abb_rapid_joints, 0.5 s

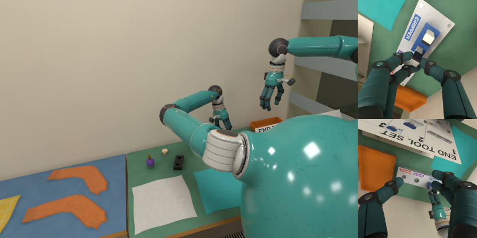R joints 126 55 -75 108 120 -93 -38, 374 -57 1134, 1 1 -100, -51 86 1, 52, tips 0 -35 145, 12 35 147, -12 34 146. L joints 90 50 -67 86 -82 85 91, 515 113 928, -9 -18 -98, 79 59 -18, 1, tips 0 10 144, 12 -15 147, -12 -1 143. Torso joints 460. Base. Camera -438 358 1535, 89 -1 -46, -7 -99 -10
T_ROB_R: MoveAbsJ [126.2,54.7,-75.1,108.0,119.8,-93.1,-38.4], vmax, fine, tool0;
T_ROB_R: g_MoveTo 52.5;
T_ROB_R: Set_thumb [0.0,-35.1,145.1];
T_ROB_R: Set_index [11.5,34.5,146.5];
T_ROB_R: Set_middle [-11.5,34.5,146.5];
T_ROB_L: MoveAbsJ [90.2,50.5,-67.5,86.3,-82.3,85.1,91.4], vmax, fine, tool0;
T_ROB_L: g_MoveTo 0.5;
T_ROB_L: Set_thumb [0.0,9.8,144.5];
T_ROB_L: Set_index [11.5,-15.0,147.2];
T_ROB_L: Set_middle [-11.5,-0.6,143.4];
Set_torso [459.8];
Set_base [0.0,0.0,0.0];

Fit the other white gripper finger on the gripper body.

T_ROB_R: g_MoveTo 53.0;
T_ROB_R: Set_thumb [0.0,-35.4,145.1];
T_ROB_R: Set_index [11.5,35.0,146.6];
T_ROB_R: Set_middle [-11.5,34.0,146.8];
T_ROB_L: MoveAbsJ [89.0,50.0,-68.0,86.1,-83.3,83.8,91.1], vmax, fine, tool0;
T_ROB_L: g_MoveTo 0.0;
T_ROB_L: Set_thumb [0.0,-2.2,139.1];
T_ROB_L: Set_index [11.5,4.4,138.8];
T_ROB_L: Set_middle [-11.5,1.2,142.5];
Set_base [0.0,-0.2,0.0];
